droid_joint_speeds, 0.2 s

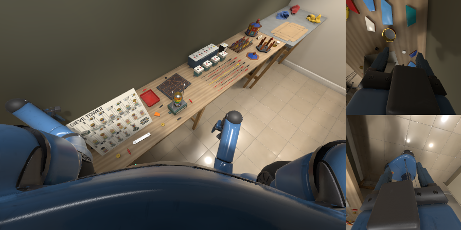R joints 14 -5 118 0 -113 11, 380 -292 99, 0 0 -100, -43 -90 0, 69. L joints 62 40 66 0 -106 49, 353 724 171, 0 -1 -100, 93 36 0, 75. Torso joints 772. Base. Camera 95 4 840, 48 2 -87, 5 -100 0

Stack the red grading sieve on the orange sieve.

[0.00, 0.00, -0.01, 0.00, 0.00, 0.00, 0.27, 0.24, -0.42, 0.07, 0.02, 0.33, -0.35, 0.20, 0.000, 0.000, 0.000, 0.00]
